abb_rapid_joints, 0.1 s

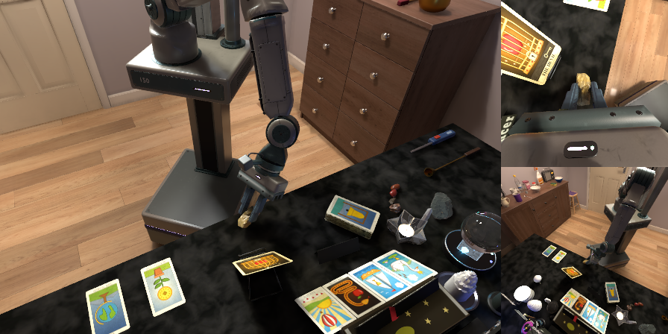R joints -60 60 -12 91 140 -31 116, 504 384 50, 45 -23 -86, -45 -89 0, 24. Torso joints 568. Camera 980 528 692, -69 -20 -70, -29 96 0
MoveAbsJ [-60.2,60.3,-12.1,90.7,139.8,-31.0,116.5], vmax, fine, tool0;
g_MoveTo 24.2;
Set_torso [567.9];

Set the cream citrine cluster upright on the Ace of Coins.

MoveAbsJ [-59.7,58.0,-11.5,91.6,139.9,-32.3,115.5], vmax, fine, tool0;
g_MoveTo 0.3;
